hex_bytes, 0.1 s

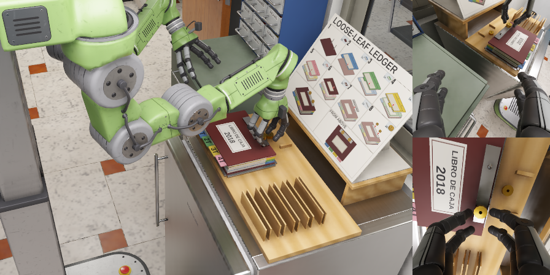R 220 928 1100, -1 100 0, 83 1 56, 29, tips 18 -23 146, 18 22 146, -18 20 146, -18 -21 146. L 30 896 1387, 56 69 -46, -54 -12 -83, 126, tips 18 74 147, 18 -74 147, -18 -74 147, -18 74 147. Base. Camera 1015, 3 65 76, 100 -5 0

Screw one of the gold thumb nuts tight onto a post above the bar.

80A8327FD7F2816563C47800800800800800800800800800800800800800800800800800800000800800800800800800800800800800800800800800800
